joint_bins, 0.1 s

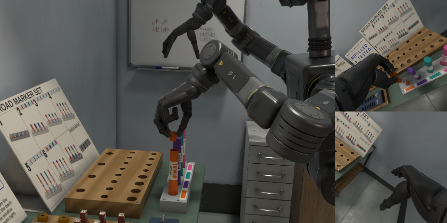R joints 124 61 -75 111 -93 97 -130, 459 -269 291, 0 0 -100, 100 0 0, 96, tips 15 -12 123, 21 106 124, 4 106 125, -13 107 122, -28 104 102. L joints 94 65 -64 127 71 -88 55, 452 246 157, 0 0 -100, -100 6 0, 13, tips 15 -33 124, 23 -61 125, 5 -61 125, -10 -43 56, -22 -42 51. Torso joints 200. Base. Camera 393 1323 481, 7 -97 -24, -100 -8 3

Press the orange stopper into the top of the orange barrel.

128 128 128 128 128 128 128 255 128 128 128 128 128 128 128 128 128 128 128 128 128 128 128 125 131 127 129 127 131 127 0 128 128 128 128 128 128 128 128 128 128 128 128 128 128 128 128 128 128 128
